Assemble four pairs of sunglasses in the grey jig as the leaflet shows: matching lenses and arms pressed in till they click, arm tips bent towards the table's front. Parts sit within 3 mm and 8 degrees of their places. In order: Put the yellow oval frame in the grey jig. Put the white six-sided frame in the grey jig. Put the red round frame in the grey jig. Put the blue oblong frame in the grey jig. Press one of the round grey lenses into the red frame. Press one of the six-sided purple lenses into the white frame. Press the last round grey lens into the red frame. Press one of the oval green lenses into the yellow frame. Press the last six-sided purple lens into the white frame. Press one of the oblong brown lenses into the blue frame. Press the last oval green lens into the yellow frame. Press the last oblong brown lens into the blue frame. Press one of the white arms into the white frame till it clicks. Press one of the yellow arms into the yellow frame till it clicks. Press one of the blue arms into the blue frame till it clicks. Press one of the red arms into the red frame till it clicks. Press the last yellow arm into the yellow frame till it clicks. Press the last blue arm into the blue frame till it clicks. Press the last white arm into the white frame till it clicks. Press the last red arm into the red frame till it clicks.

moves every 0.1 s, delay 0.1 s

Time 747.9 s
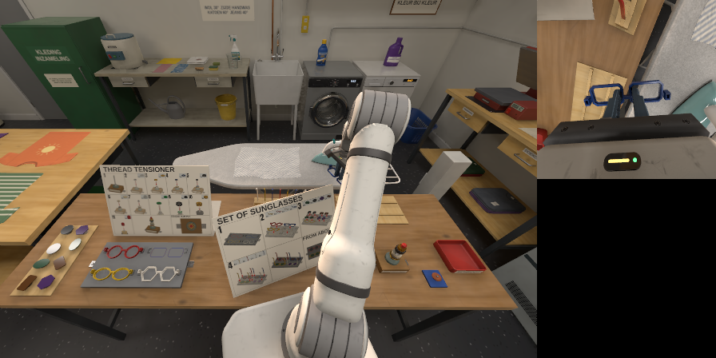C545 R573658415500600501458500591020e549549341 E486544

R447482484500491501500
R446485484500491500500
R446487484500491500500
R446489483499491501500
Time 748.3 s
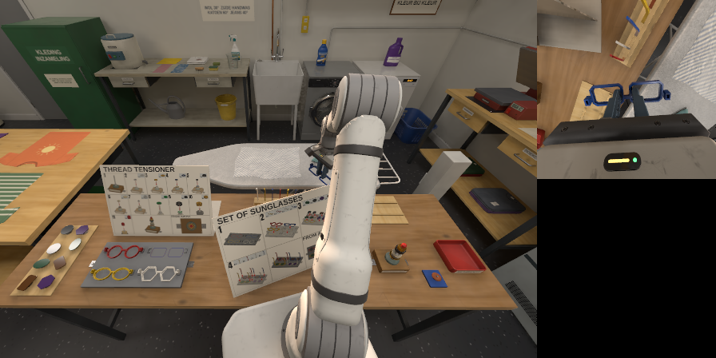C545 R551651409500600501446500584020e537539334 E486544

R446489483499491501500
R446490484500491500500
R445491483500491500500
R445491483500491501500
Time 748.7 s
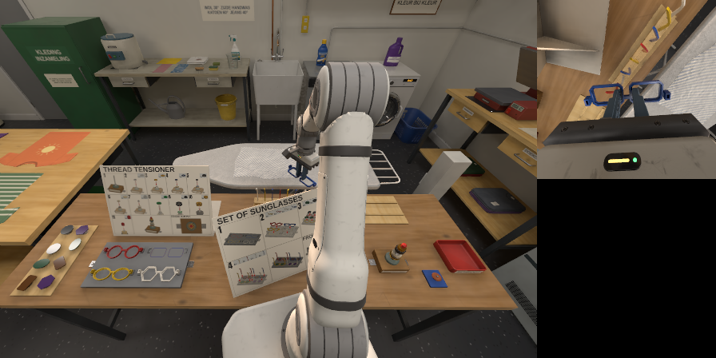C545 R528647402500600501436500577020e527533327 E486544

R446490483500491501500
R446491482500491500500
R446491480499491500500
R446491479499491501500
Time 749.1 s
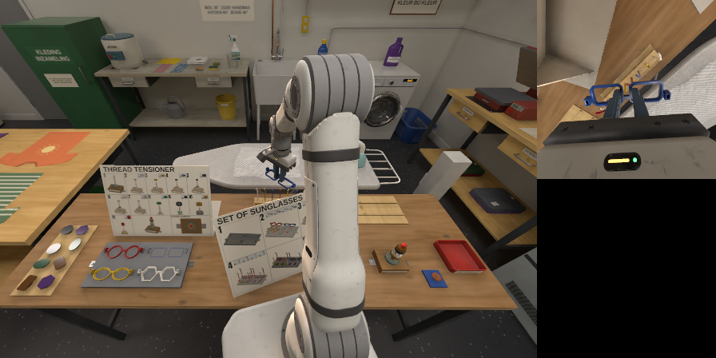C545 R506643395500600501426500567020e517529321 E486544

R447491479500491501500
R448491477500491501500
R448491476500491500500
R449493475499491500500
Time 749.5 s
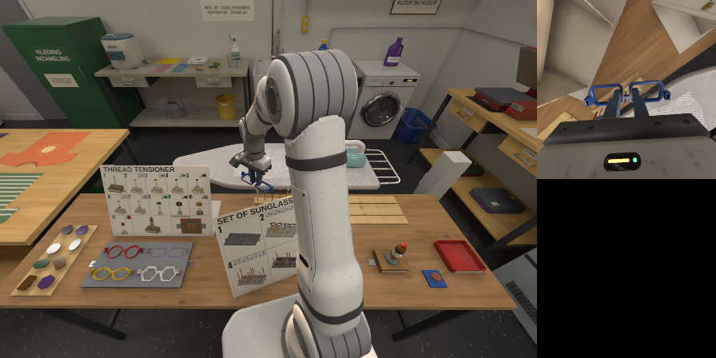C545 R483639386500600501418500557020e509527315 E486544

R449497475499491500500
R449503475500491501500
R449510475500491501500
R451516475500491501500
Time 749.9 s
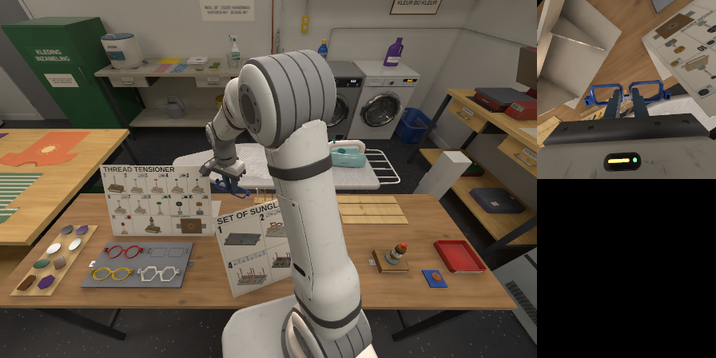C545 R462638376500600501411500546020e501527310 E486544

R452522476500491500500
R454526477500491500500
R456530478500491501500
R458532479499491501500
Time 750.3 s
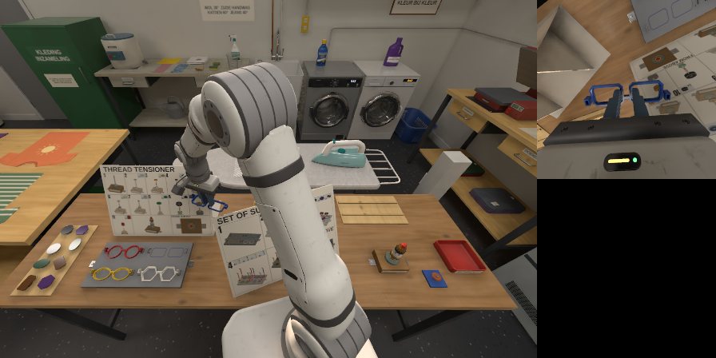C545 R442646366501600501406501534020e490531311 E486544

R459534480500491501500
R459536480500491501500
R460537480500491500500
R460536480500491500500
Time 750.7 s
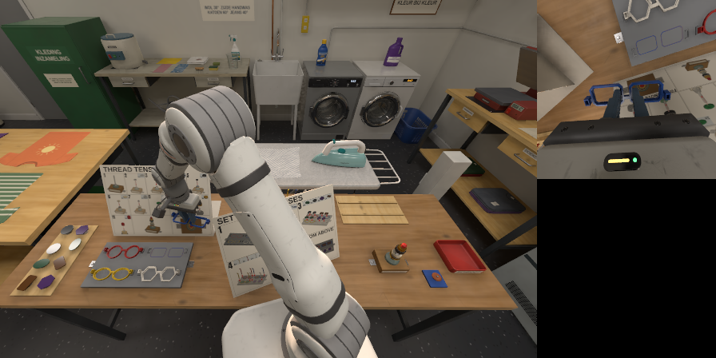C545 R424661357500600500402500521020e476539313 E486544

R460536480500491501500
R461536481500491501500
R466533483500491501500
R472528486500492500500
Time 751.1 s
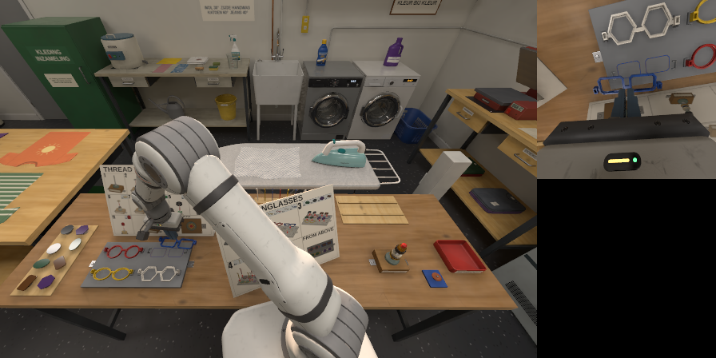C545 R407676349500600500400500509000e461551313 E486544

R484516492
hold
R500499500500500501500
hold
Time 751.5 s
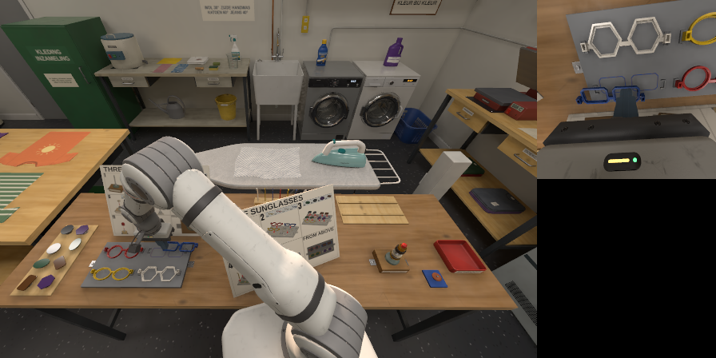C545 R400683346501600500400501501000e455558312 E486544

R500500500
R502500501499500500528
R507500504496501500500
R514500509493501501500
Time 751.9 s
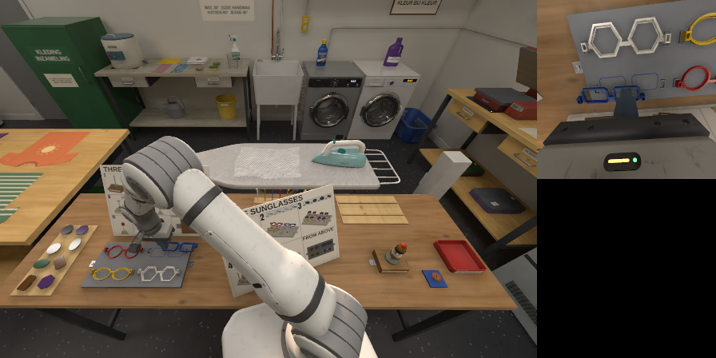C545 R400683346500600500400500501000e455558313 E486544

R520502513490502501500
R521506512490502501500
R514514507494501500500
R506519501497501500500
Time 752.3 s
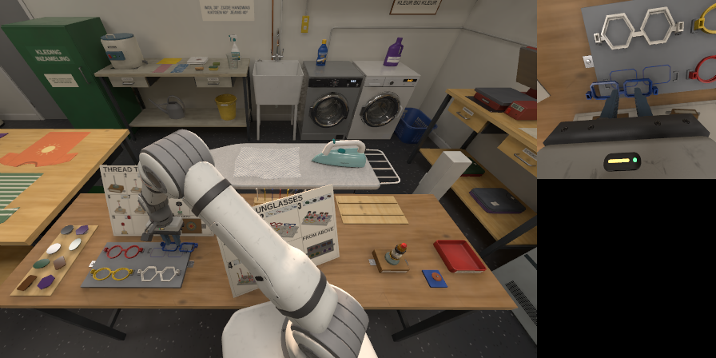C545 R407685350499599488400499504028e459559319 E486544

R501517498
R501511498500500500500
R500505499
hold
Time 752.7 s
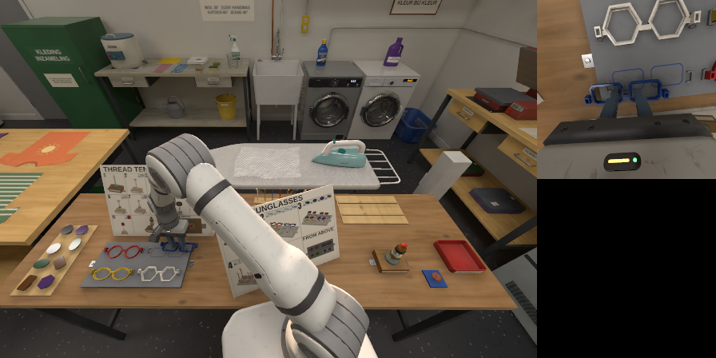C545 R409691350499599485400499504028e458563322 E486544

R500500500
hold
R500499500500500500472
hold
R500500500
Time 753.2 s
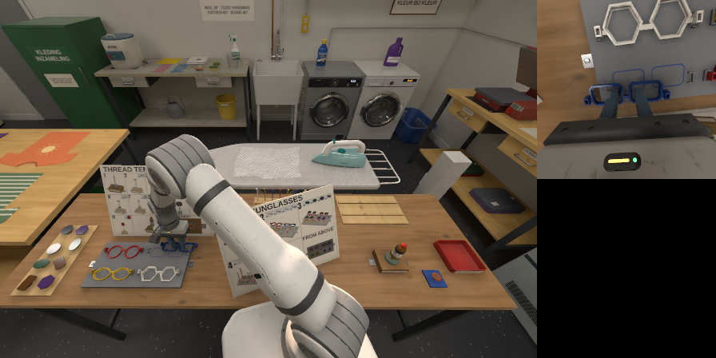C545 R409692350499599485400499504028e457563322 E486544

hold
hold
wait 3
R500492500
R499483499501500500500
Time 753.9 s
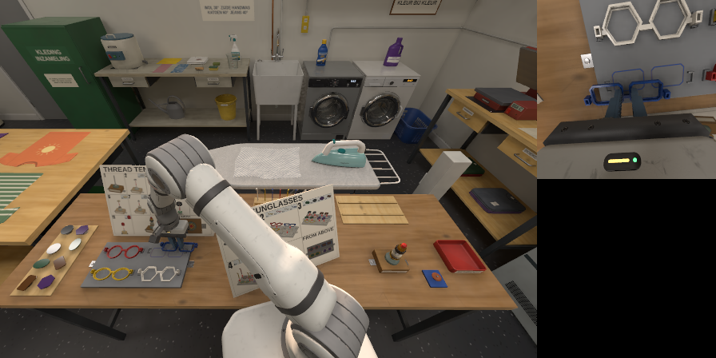C545 R408691350499599485400499504016e457563322 E486544

R491477495505499500500
R482479491509498499500
R477490488510497499500
R477502488509498500500
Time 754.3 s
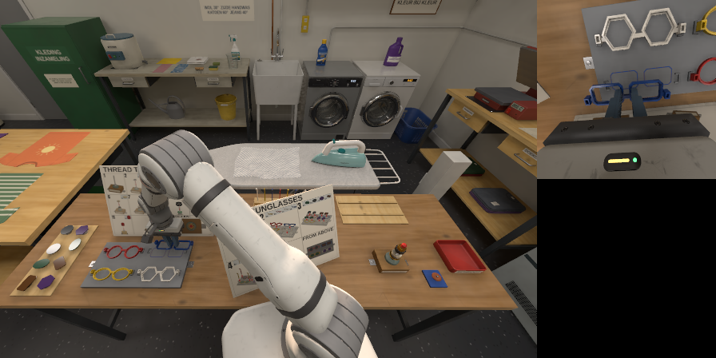C545 R405684348499600492400500503016e458558317 E486544

R485511492505499500500
R493513497
R499508500
R501503500
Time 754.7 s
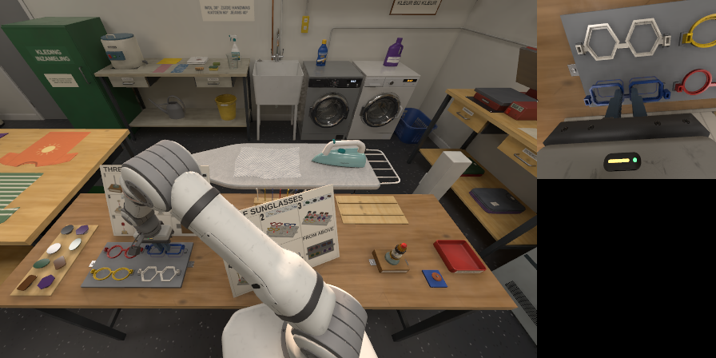C545 R399687345500600500400500501016e453560313 E486544

hold
hold
R500505500
R500509500
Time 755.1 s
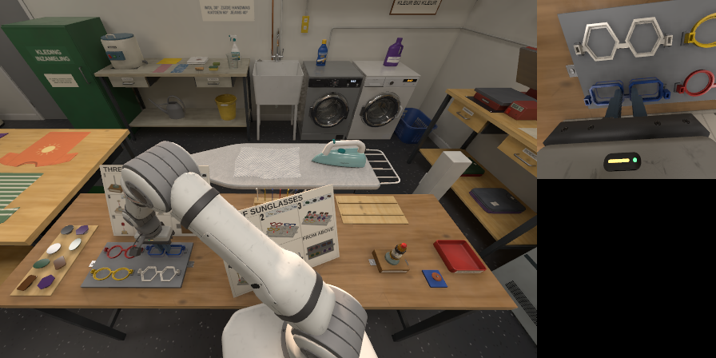C545 R399687345500600500400500501016e453561313 E486544

R499510500
R499507501
R500505500
R501504500
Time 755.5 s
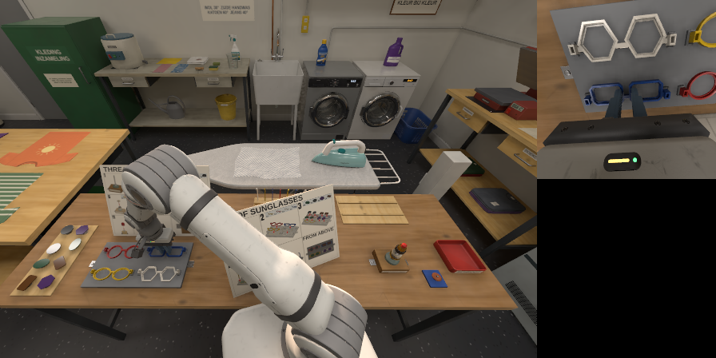C545 R398691345500600500400500501016e452563314 E486544

hold
hold
hold
R500500500500500500529
hold
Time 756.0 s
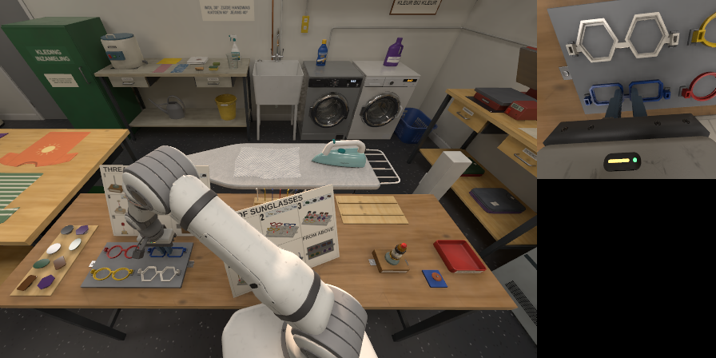C545 R398692345500600500400500501016e451564314 E486544

hold
hold
hold
hold
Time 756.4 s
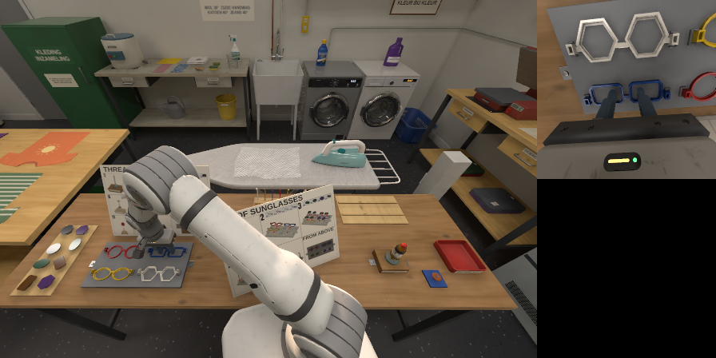C545 R398692345500600500400500501041e451564314 E486544

R500499500
R500492500
R502483501
R515472504
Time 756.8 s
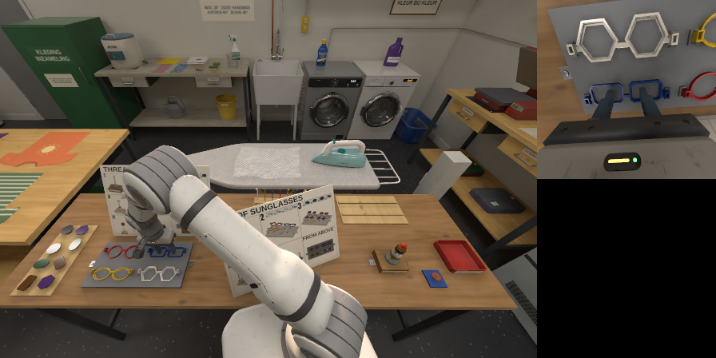C545 R398691345500600500400500501045e452563314 E486544

R529466509
R540464513500499500500
R543466514
R544468513
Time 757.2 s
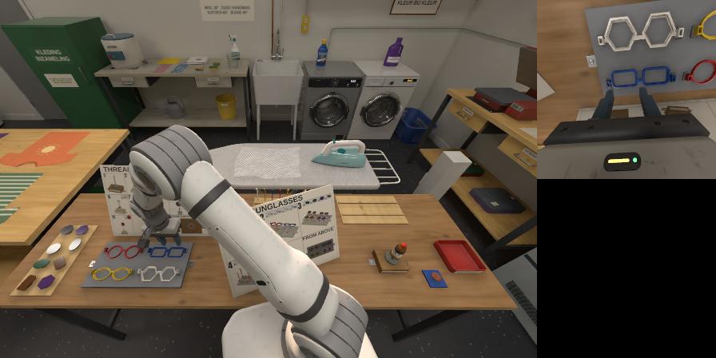C545 R409678348499600500400499500045e461551313 E486544

R544469513
R545469514500499499500
R545469515
R545470515
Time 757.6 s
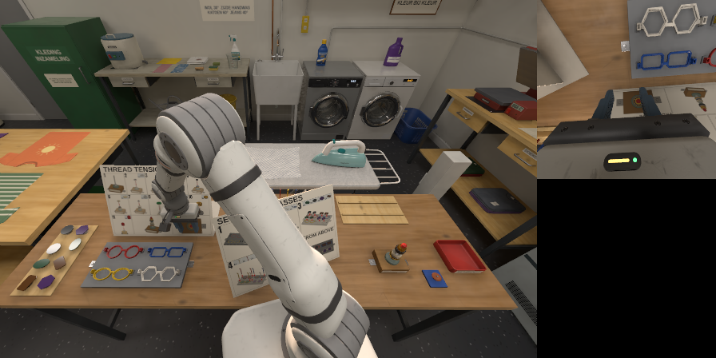C545 R427665354499600500400499499045e476539312 E486544

R546472514500499500500
R548474515
R549476515
R549478516
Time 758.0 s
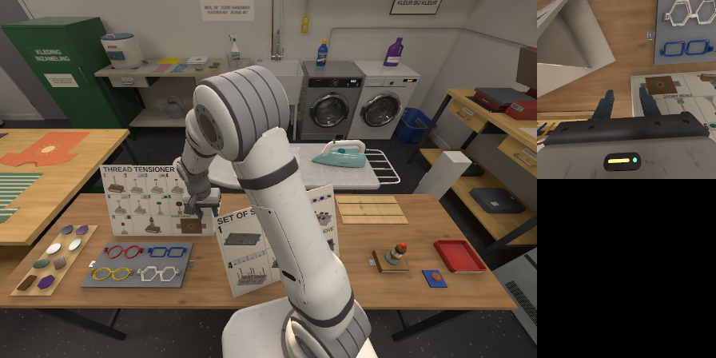C545 R446653360499600500400499498045e491530310 E486544

R549479516500499499500
R550480516
R550480516
R550480516500499499500
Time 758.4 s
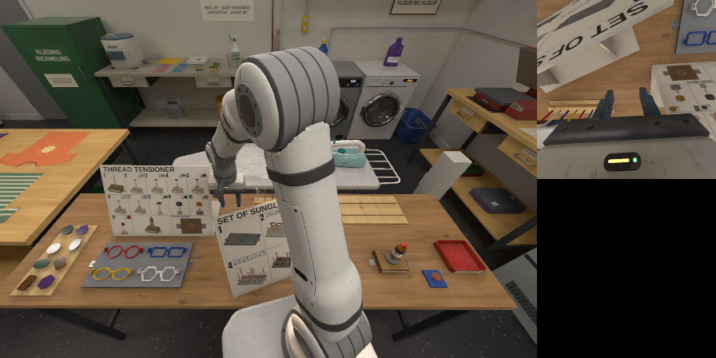C545 R467645366499600500400499497045e503525307 E486544

R550480516
R550480516
R550480517
R550480517500499500500
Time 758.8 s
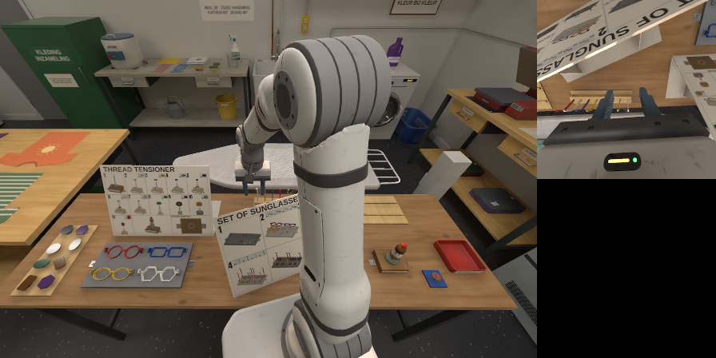C545 R488636373500600500400500496045e513522303 E486544

R550480517
R550480517
R549480517501499499500
R544482515
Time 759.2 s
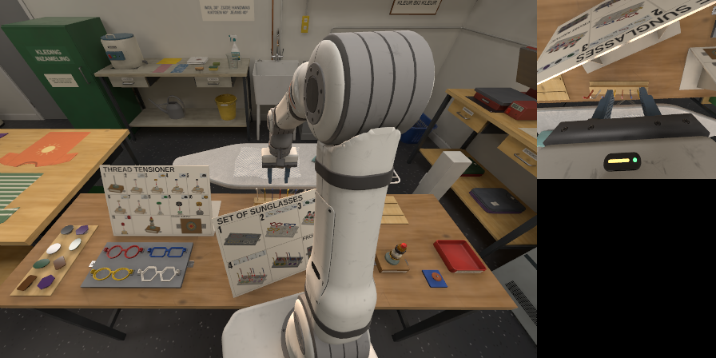C545 R509628379499600500400499495045e521520302 E486544

R538485512500499499500
R529489510
R520492507
R510495504
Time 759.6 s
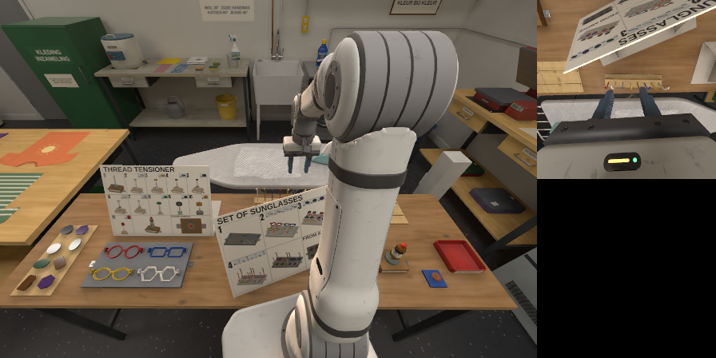C545 R525622384499600500400499494045e525520302 E486544

hold
R500500500
hold
hold
B498500505
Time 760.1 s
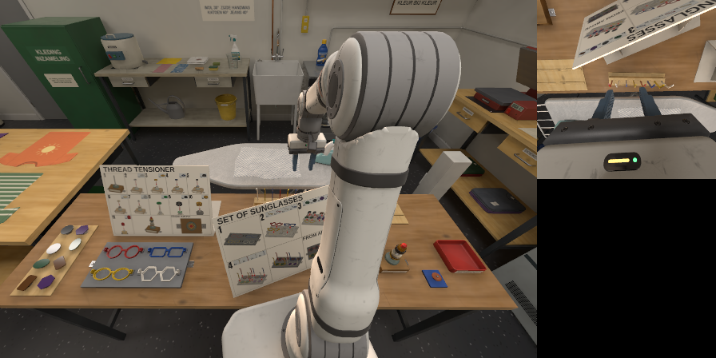C545 R528620385500600500400500494045e526520302 E486544

B495500513
B491500525
B487500538
R499500499 B483500551
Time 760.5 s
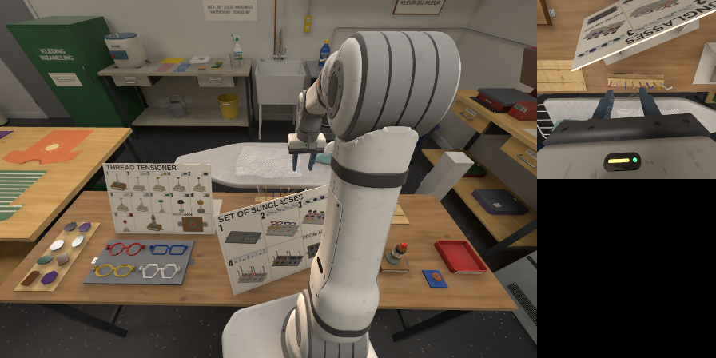C545 R527621385500600500400500494045e526521302 E486544

B480500564
R499500500 B477500576
R499500500 B474500588
B472500600
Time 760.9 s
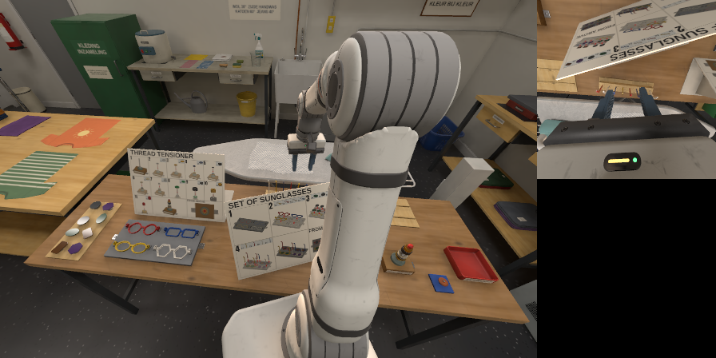C545 R527621385500600500400500494045e526521302 E486544

R499499500 B470500611
B468500621
R500500499 B468500630
R499501500500499500500 B466499638
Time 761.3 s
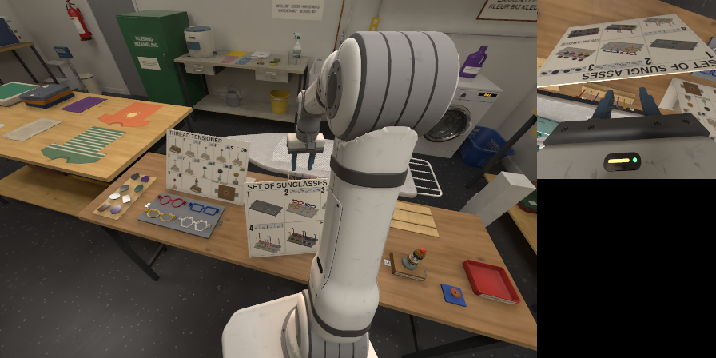C545 R527620385500600500400500494045e526521302 E486544

B466499644
B467500645
B468500645
B469498645
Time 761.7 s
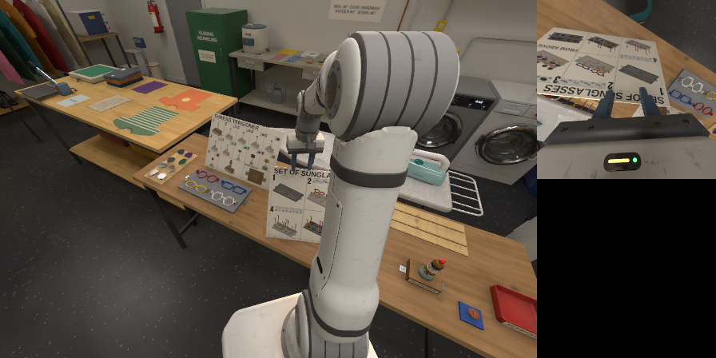C545 R526620385500600500400500493045e525521303 E486544

B469497640
B473500630
B475500622
B474496610
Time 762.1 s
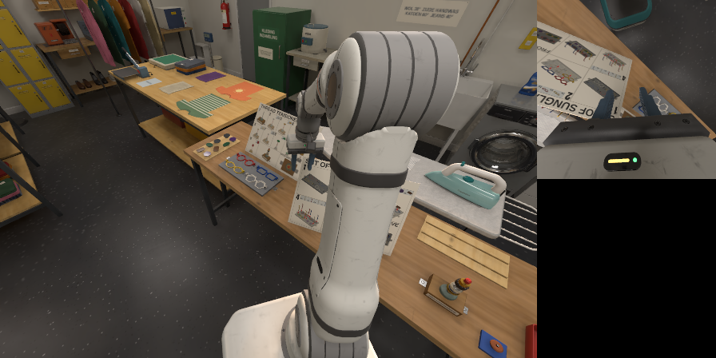C544 R526620386500600500400500493045e525521303 E486544

B476497597
R505498498 B481502578
B483501569
R500501501500501500500 B486499556
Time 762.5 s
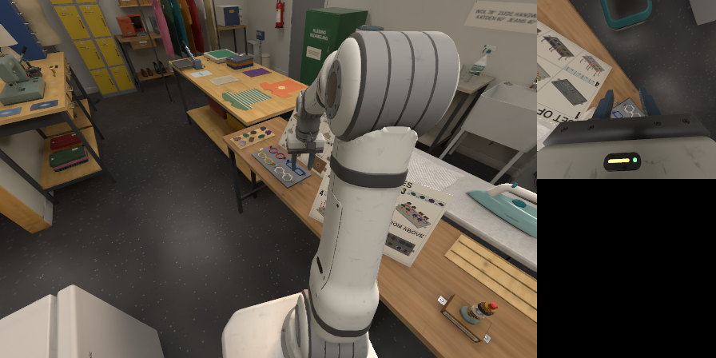C545 R527620385500600500400500493045e526520303 E486544

R507498497 B492501542
hold
B500501518
B504501513
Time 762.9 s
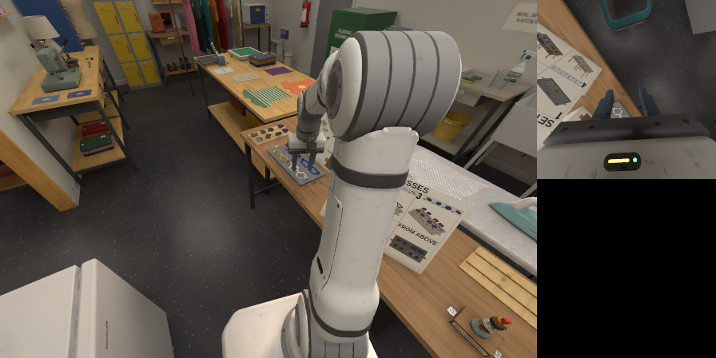C545 R527620385500600500400500494045e527520302 E486544

R503500500 B508502510
B513502507
R500500501 B517502505
B521501503
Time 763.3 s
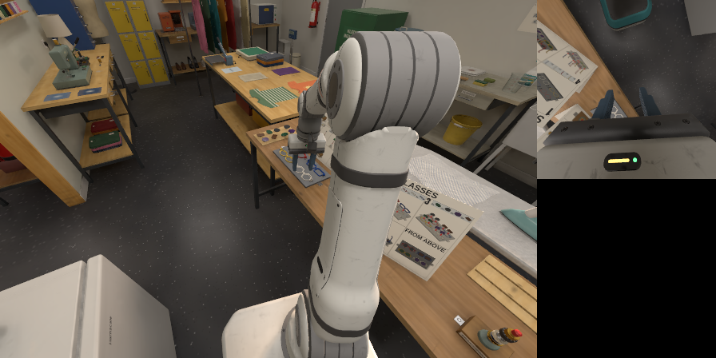C545 R528621385500600500400500494045e526520302 E486544

B525501502
B529501502
B532501503
B535501504
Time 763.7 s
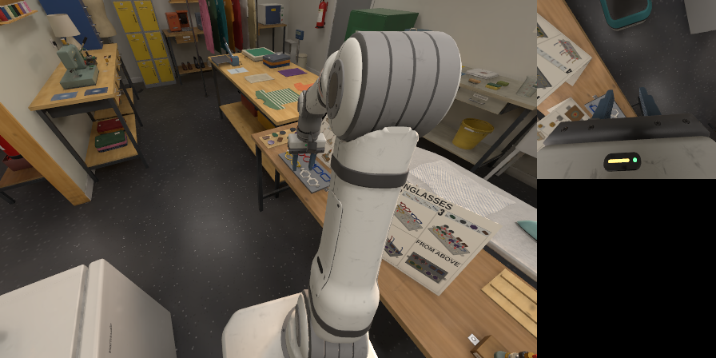C545 R528620385500600500400500494045e526520302 E486544

B539501505
B542501507
B544501509
B546501510
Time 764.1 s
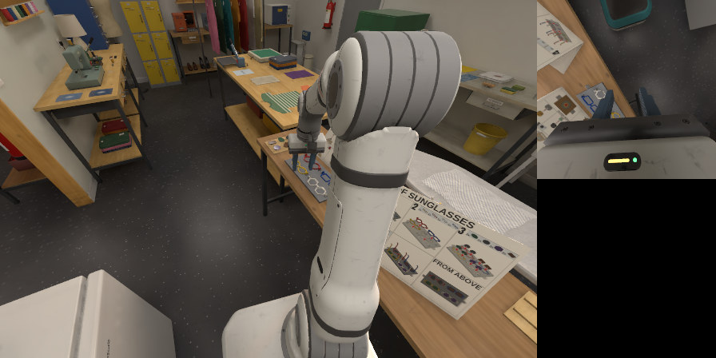C545 R528620385500600500400500494045e526520302 E486544

B549502511
B551502511
B552502510
B553502511
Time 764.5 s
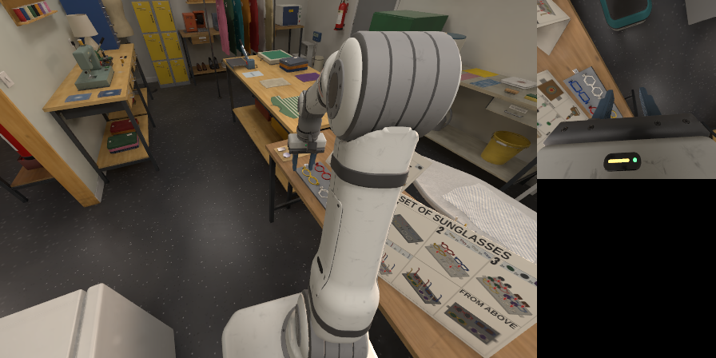C545 R528620385500600500400500494045e526520302 E486544

B555502512
B556502512
B556502511
B556502512
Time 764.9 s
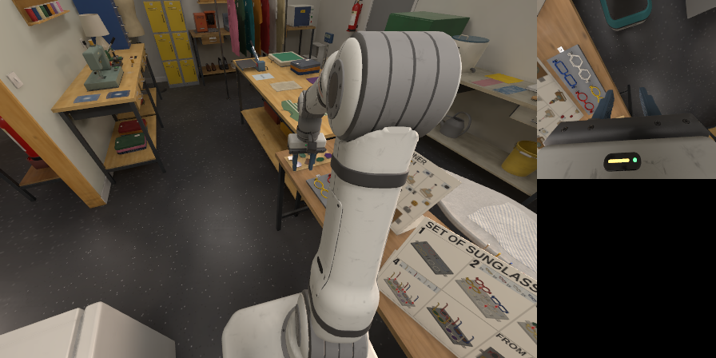C545 R528620385500600500400500494045e526520302 E486544

B555503511
B554503511
B554503511
B554503510
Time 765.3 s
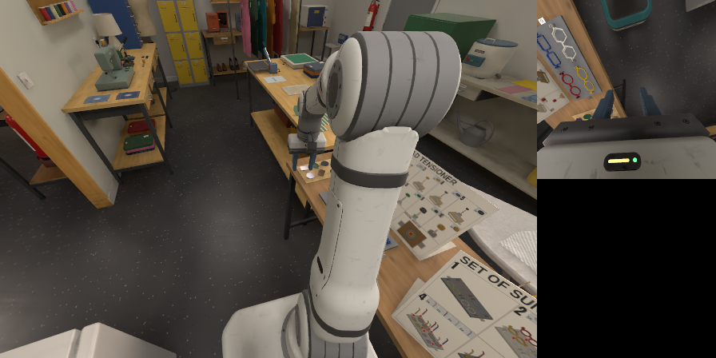C545 R528620385500600500400500494045e526520302 E486544

B552503510
B550503509
B548504508
B546504506
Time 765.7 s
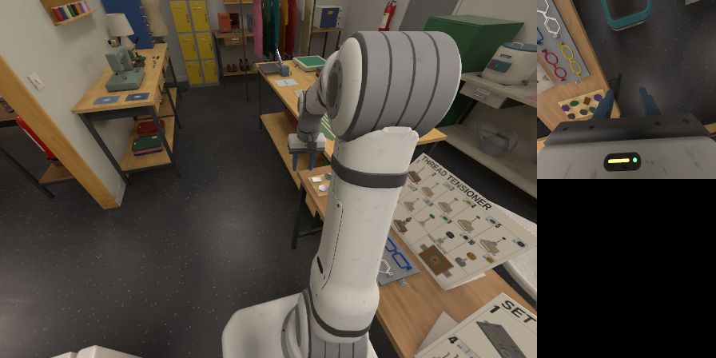C545 R528620385500600500400500494045e526520302 E486544

B543504504
B540504503
B537504501
B534504499
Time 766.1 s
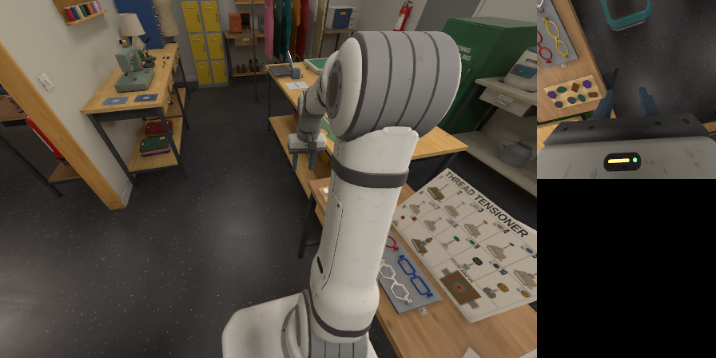C545 R528620385500600500400500494045e526520302 E486544

B531504498
B528504498
B524504496
R500500499 B520505495
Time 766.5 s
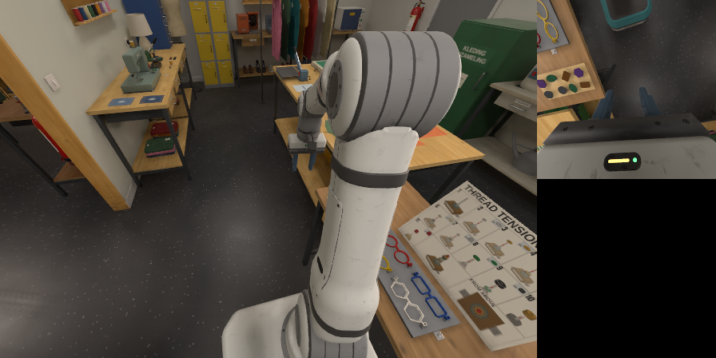C545 R528620385500600500400500494045e526520302 E486544

B516505496
B513505497
B509505497
hold
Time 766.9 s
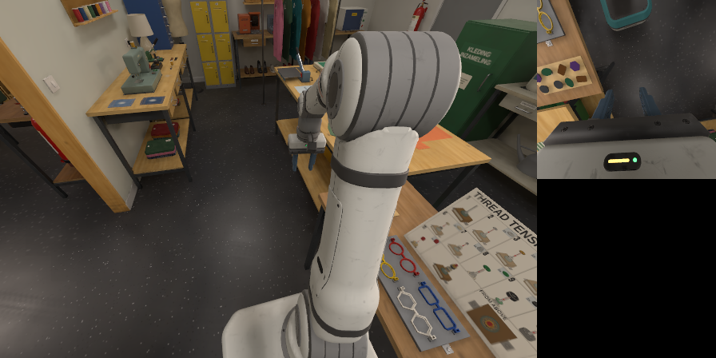C545 R528621385500600500400500494045e526520302 E486544

hold
hold
hold
hold
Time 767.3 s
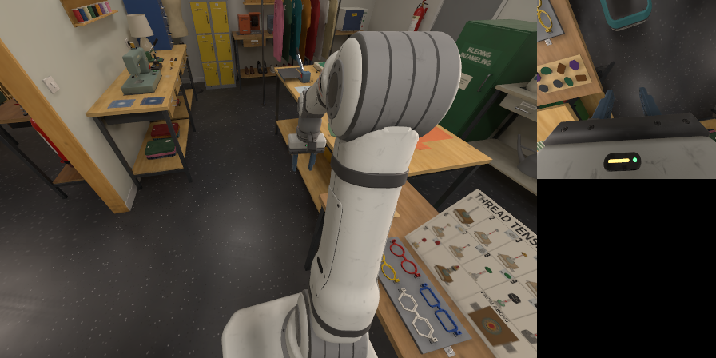C545 R527620385500600500400500494045e526520302 E486544

hold
B500500500
E489500
E464501
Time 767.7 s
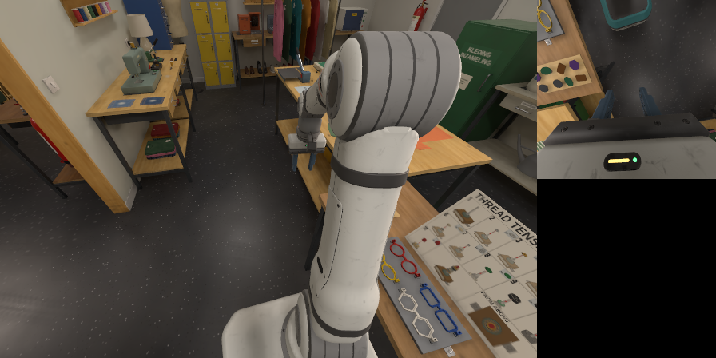C545 R528620385500600500400500494045e526520302 E486544

E430502
E397503
E372504
E361504
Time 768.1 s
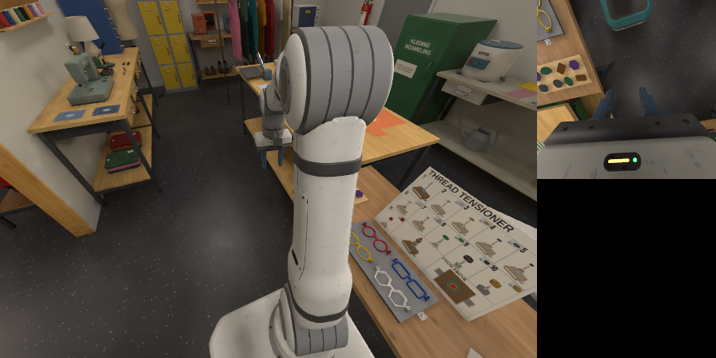C545 R492620388500600500404500472045e509520307 E473545

E364504
E383504
E414503
hold
